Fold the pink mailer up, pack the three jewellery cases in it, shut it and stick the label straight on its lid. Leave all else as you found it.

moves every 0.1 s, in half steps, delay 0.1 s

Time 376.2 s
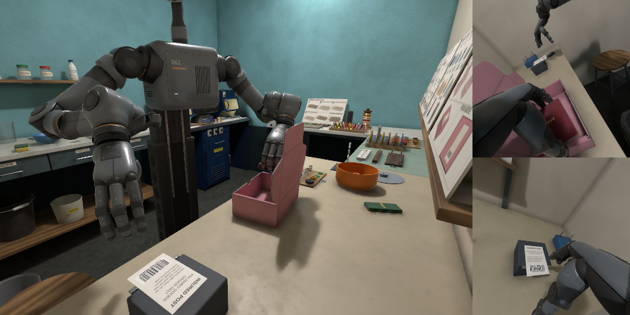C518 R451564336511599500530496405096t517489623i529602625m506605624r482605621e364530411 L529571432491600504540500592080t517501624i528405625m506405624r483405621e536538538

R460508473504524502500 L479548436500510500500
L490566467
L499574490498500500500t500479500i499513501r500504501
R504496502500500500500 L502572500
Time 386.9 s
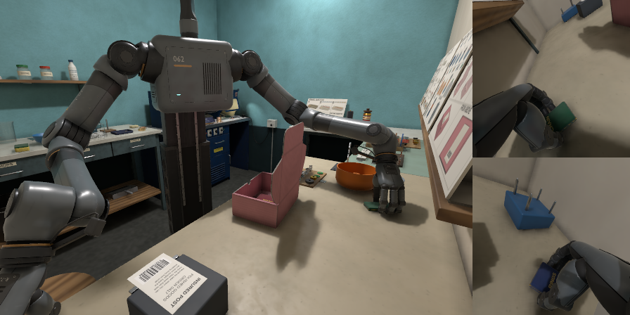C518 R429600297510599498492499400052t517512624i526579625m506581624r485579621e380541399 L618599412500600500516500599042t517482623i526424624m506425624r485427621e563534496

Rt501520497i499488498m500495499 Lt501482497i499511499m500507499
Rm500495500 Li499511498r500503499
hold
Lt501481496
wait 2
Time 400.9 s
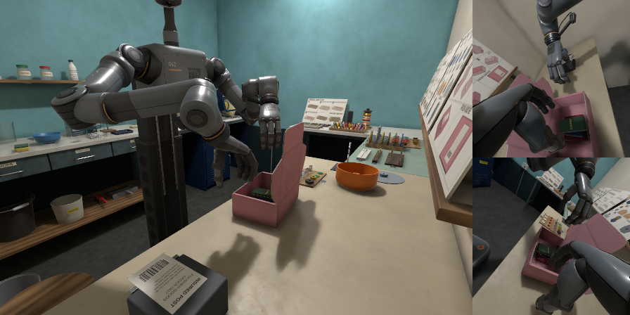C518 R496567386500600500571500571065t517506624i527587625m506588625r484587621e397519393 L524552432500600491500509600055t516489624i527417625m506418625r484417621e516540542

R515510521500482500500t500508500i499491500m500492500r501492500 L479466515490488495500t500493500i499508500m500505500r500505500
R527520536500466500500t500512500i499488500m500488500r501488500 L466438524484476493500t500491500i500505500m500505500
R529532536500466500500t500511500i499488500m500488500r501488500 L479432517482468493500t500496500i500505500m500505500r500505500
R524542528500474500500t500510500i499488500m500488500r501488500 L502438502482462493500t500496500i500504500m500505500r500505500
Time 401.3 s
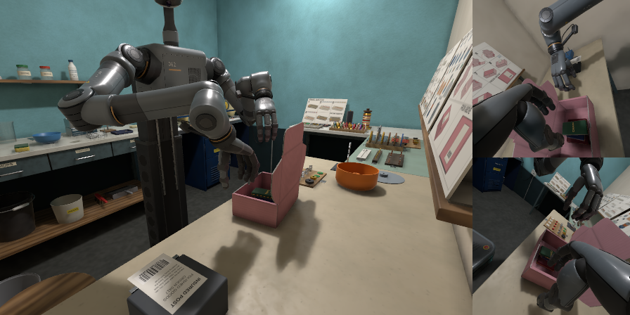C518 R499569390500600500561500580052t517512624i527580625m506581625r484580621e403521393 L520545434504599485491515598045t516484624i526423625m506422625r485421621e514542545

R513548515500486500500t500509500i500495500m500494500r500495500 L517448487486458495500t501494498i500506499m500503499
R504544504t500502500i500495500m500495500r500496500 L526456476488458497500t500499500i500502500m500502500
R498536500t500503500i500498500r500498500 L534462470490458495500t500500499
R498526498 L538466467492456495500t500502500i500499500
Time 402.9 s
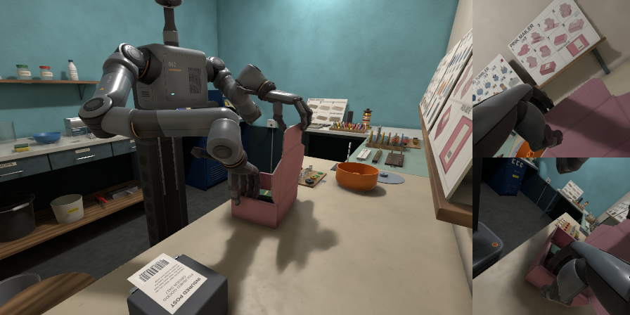C518 R502585393500600500550500586027t517525624i525568624m506568625r485569621e410526397 L544538416529594483419534548037t517480623i526427624m506427625r485426621e514536519

hold
hold
Lt500498500i500502500m500503500r500503500
Lt500496500i500504500m500505500r501506500
Li500504500m500505500
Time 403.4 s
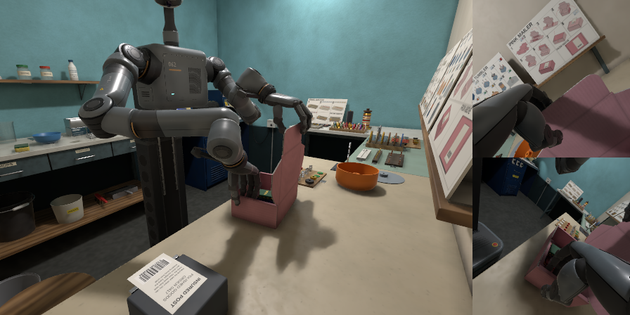C518 R502585393500600500550500586027t517525624i525568624m506568625r486568621e410526397 L544539416529594482419534548035t517479623i526428624m506428625r485428621e514536520

Lt500496500i500504500m500505500r501506500
Li500504500m500505500r501506500
Lt500497500i500504500m500505500r501506500
Lt500497500i500504500m500506499r501506500
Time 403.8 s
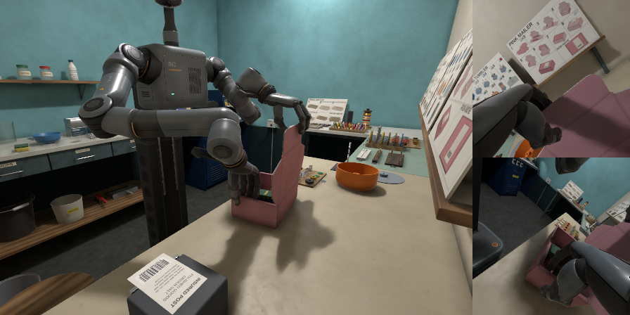C518 R502585394500600500550500586027t517525624i525568624m506568625r486568621e410526397 L544539416529594482419534548025t517475623i525433624m506434625r486435621e514536520

Lt500497500i500504500m500506500r501506500
Lt500497500i500504500m500505500r501506500
Lt500497500i500504500m500505500r501506499
Lt500496500i500505500m500505500r501506499
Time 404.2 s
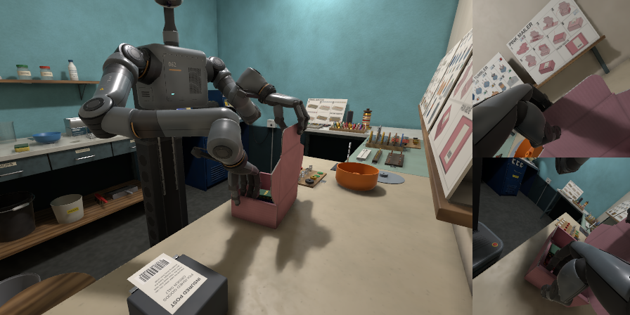C518 R503585394500600500550500586027t517525624i525568624m506568625r486568621e410526397 L544539416529594482419534548016t517472623i525438625m506441625r486442622e514536520

Lt500496500i500505500m500505500r500505500
Lt500496500i500505500m500505500
Lt500496500i500505500m500504500r500502500
Lt500496500i500505500
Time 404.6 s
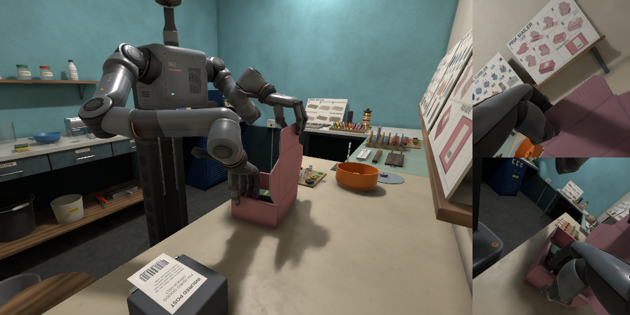C518 R502585394500600500550500586027t517525624i525568624m506568625r486568621e410526397 L544539416529594482419534548006t517467623i524443625m506447625r487447622e514536520

Lt500496500i500505500
Lt500495499i500503499m500502499r500504500
Lt502483494i499509496m500506497r500503498
L500502500t504471487i499515492m500510495r500506497
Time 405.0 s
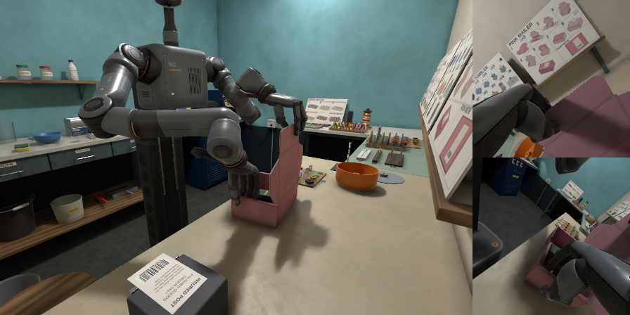C518 R502585394500600500550500586027t517525624i525568624m506568625r486568621e410526397 L544539416529594482419534548000t517465624i524448625m506448625r487448622e514536520

Lt504468484i499516491m500510494r501507497
Li499517491m500511494r500505498
Li499517492
Lr500506497
Lm500512494
hold
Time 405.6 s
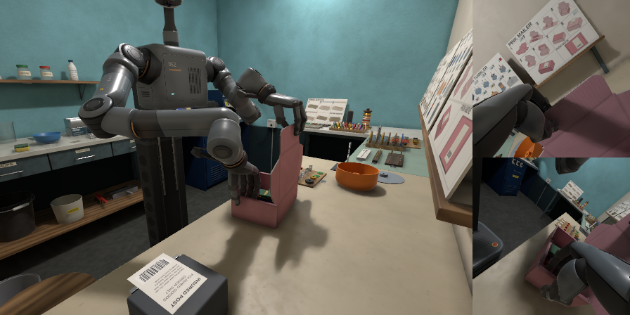C518 R502585394500600500550500586027t517525624i525568624m506568625r486568621e410526397 L544539416529594483419534548000t517462623i524449624m506449625r487449621e514536520

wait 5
L494502504493498485500
L489502507484498473500
L487504509482498471500
L485506509482500469500
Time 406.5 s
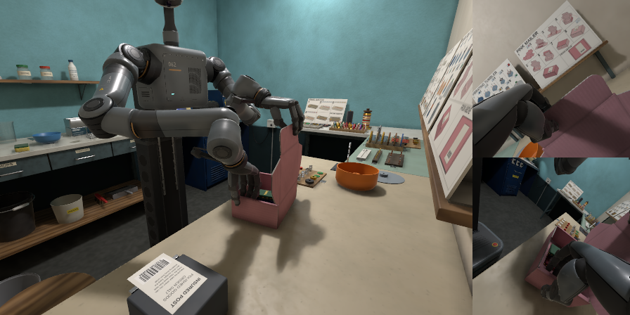C518 R502585393500600500550500586027t517525624i525568624m506568625r486568621e410526397 L543539416541588476424547544000t517462623i524448624m506449625r487449621e513538523

L485508507482500469500e504508532
L487510507480500469500
L487514507480500469500
L487516507482500469500
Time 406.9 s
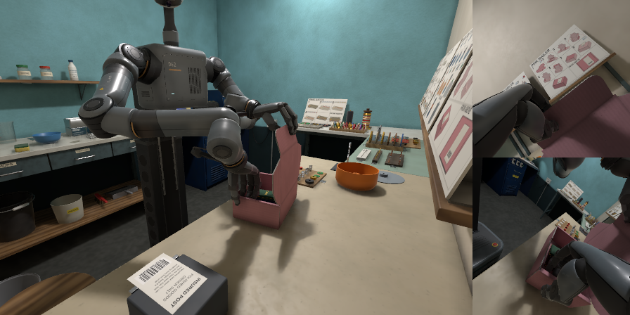C518 R502585394500600500550500586027t517525624i525568624m506568625r486568621e410526397 L540540418560572465438569537000t517462622i524448624m506450625r487449621e514540530

L489518507482500469500
L492520505480500469500
L494524506480500469500
L496526506482500471500
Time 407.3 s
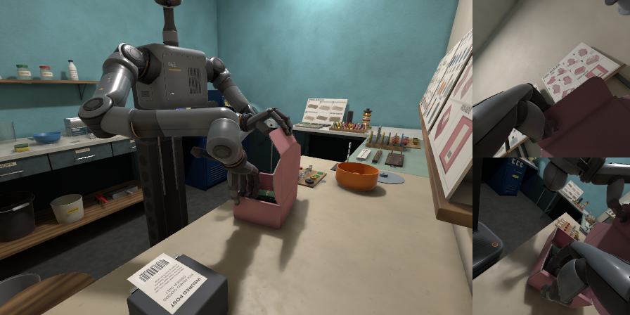C518 R502584394500600500550500586027t517525624i525568624m506568625r486568621e410526397 L538542419575551457457586526000t517462622i524448624m506449625r487449621e513541533

L498530504482500471500e505496492
L500532502482500471500t505471486m500513493
L502534502482500471500
L504536500482500471500
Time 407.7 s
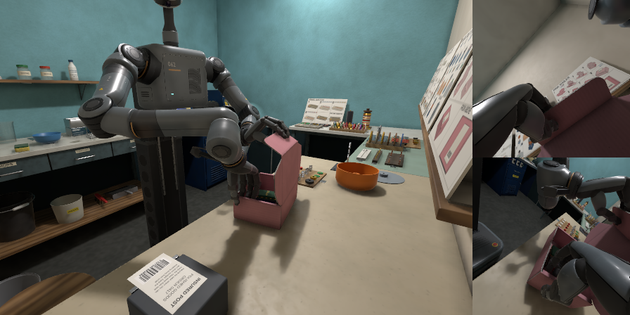C518 R502584394500600500550500586027t517525624i525568624m506568625r486568621e410526397 L536545420584525451478597513000t517462622i524448624m506449625r487448621e514541532

L506536498482500471500
L504532498482500473500
L504522500489500485500
hold
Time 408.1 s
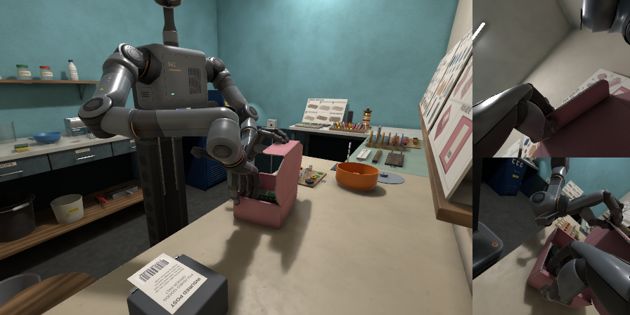C518 R502584394500600500550500586027t517525624i525568624m506568625r486568621e410526397 L536550420587500450500600500000t517463623i524449624m506449625r487449621e511541525

Lt506469485i499515492
hold
L502506498t504476490i499511495m500510495r500504498
L498508496502500504500t501492498i500504499m500503499r500501499
L492510495502502506500t500501500i500499500m500499500r500499500
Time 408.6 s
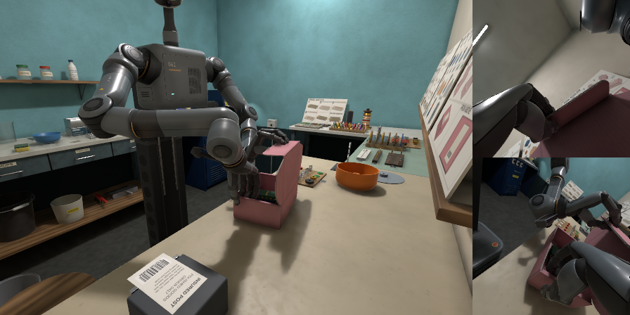C518 R502584394500600500550500586027t517525624i525568624m506568625r486568621e410526397 L536550420587499450501600500000t517463623i524449624m506449625r487449621e510541524

L490510495504502506500t500501500i500499500m500499500r500499500
L492510495504500506500t500501500i500498500m500499500r500498500
L494510498504500506500t500502499i500499499m500499499r500498500
L496510500504500506500t500505500i501494500m500494500r499494500
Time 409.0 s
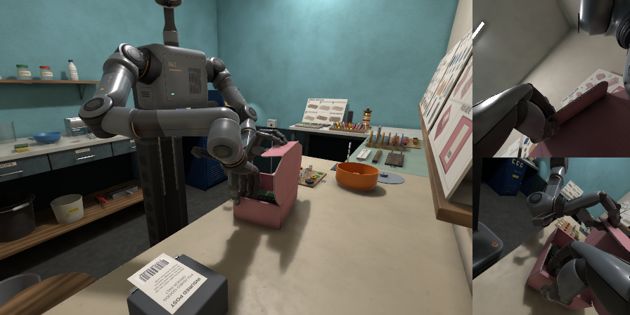C518 R503584394500600500550500586027t517525624i525568624m506568625r486568621e410526397 L535551420586503450498600502003t516465623i524446625m506446626r487446621e509542525

L498510502504500506500t500511500i501487499m500487499r499487499
L496508500502500506500t500515501i502480499m500482498r498481499
L496508500502500506500t501518500i502476498m500478497r498477498
L496508502504500506500t501515500i502477497m500481496r498482498
